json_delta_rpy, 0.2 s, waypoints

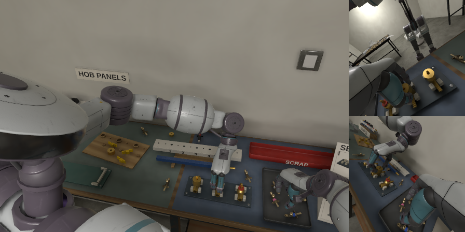R 689 -323 98, 3 12 -99, 70 70 10, 28, tips 21 24 153, 22 91 155, 9 54 93. L 652 -81 60, 1 -1 -100, 95 32 0, 26, tips 22 -36 153, 34 -79 154, 8 -84 154. Base. Camera -62 -386 954, 66 47 -59, 56 -83 -3

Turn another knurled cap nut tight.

{"right": {"position": {"x": -0.2, "y": -0.6, "z": -0.1}, "rotation": {"roll": 0.1, "pitch": 0.0, "yaw": 0.0}, "grip": 0.23, "thumb": {"thumb_x": 0.1, "thumb_y": 0.8, "thumb_z": -0.5}, "index": {"index_x": -0.2, "index_y": -0.7, "index_z": -0.1}, "middle": {"middle_x": 0.0, "middle_y": 0.2, "middle_z": 0.1}}, "left": {"position": {"x": 0.9, "y": -3.9, "z": 0.0}, "rotation": {"roll": 1.1, "pitch": 0.1, "yaw": -27.5}, "grip": 0.09, "thumb": {"thumb_x": -1.4, "thumb_y": -14.2, "thumb_z": -4.0}, "index": {"index_x": -1.0, "index_y": 6.1, "index_z": -1.6}, "middle": {"middle_x": -0.2, "middle_y": 8.5, "middle_z": -2.6}}}
